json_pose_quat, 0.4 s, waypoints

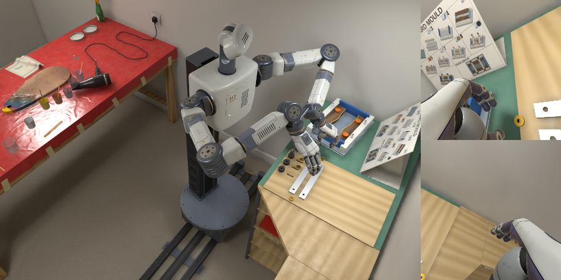R 551 -73 1222, 0 0 -100, 100 0 0, 96, tips 15 -12 123, 21 106 124, 4 106 125, -13 107 122, -28 104 102. L 460 310 945, 0 1 -100, -80 -60 -1, 38, tips 15 -20 124, 23 -74 126, 6 -74 125, -10 -40 66, -21 -39 59. Base. Camera 934 -936 2296, -49 46 -74, 68 73 1
{"right": {"position": [0.551, -0.073, 1.222], "rotation": [0.000, 0.707, 0.707, -0.001], "gripper": 0.096, "thumb": [0.015, -0.012, 0.123], "index": [0.021, 0.106, 0.124], "middle": [0.004, 0.106, 0.125], "ring": [-0.013, 0.107, 0.122], "little": [-0.028, 0.104, 0.102]}, "left": {"position": [0.460, 0.310, 0.945], "rotation": [0.005, -0.895, 0.446, 0.002], "gripper": 0.038, "thumb": [0.015, -0.020, 0.124], "index": [0.023, -0.074, 0.126], "middle": [0.006, -0.074, 0.125], "ring": [-0.010, -0.040, 0.066], "little": [-0.021, -0.039, 0.059]}, "base": [0.000, 0.000, 0.000]}

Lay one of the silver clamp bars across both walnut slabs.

{"right": {"rotation": [0.000, 0.707, 0.707, 0.000]}, "left": {"position": [0.520, 0.157, 0.921], "rotation": [0.003, -0.787, 0.618, -0.001], "index": [0.023, -0.073, 0.126], "middle": [0.006, -0.073, 0.125]}}
